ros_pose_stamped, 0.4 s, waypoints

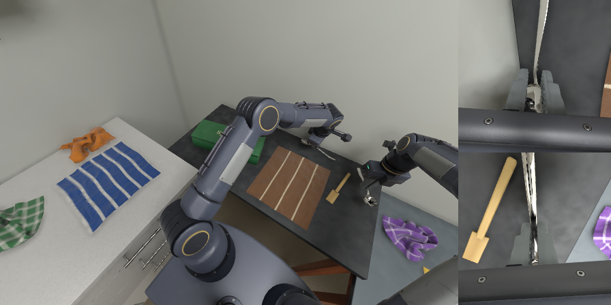R 573 -209 54, 0 0 -100, 38 -92 0, 6. L 683 13 43, 36 -7 -93, -92 15 -36, 15. Base. Camera 36 43 629, 50 36 -79, 58 -81 0
right_pose: {position: {x: 0.5727, y: -0.2090, z: 0.0538}, orientation: {x: -0.981, y: -0.196, z: 0.001, w: 0.001}}
right_gripper: {position: 0.0059}
left_pose: {position: {x: 0.6834, y: 0.0129, z: 0.0430}, orientation: {x: -0.635, y: 0.750, z: -0.143, w: 0.116}}
left_gripper: {position: 0.0150}
base: {forward: 0.0000, left: 0.0000, turn_left: 0.000}

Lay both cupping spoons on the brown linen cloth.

right_pose: {position: {x: 0.5725, y: -0.2090, z: 0.0540}, orientation: {x: -0.981, y: -0.196, z: 0.001, w: 0.001}}
right_gripper: {position: 0.0000}
left_pose: {position: {x: 0.6925, y: 0.0135, z: 0.0187}, orientation: {x: -0.633, y: 0.751, z: -0.144, w: 0.123}}
base: {forward: -0.0002, left: -0.0002, turn_left: 0.000}
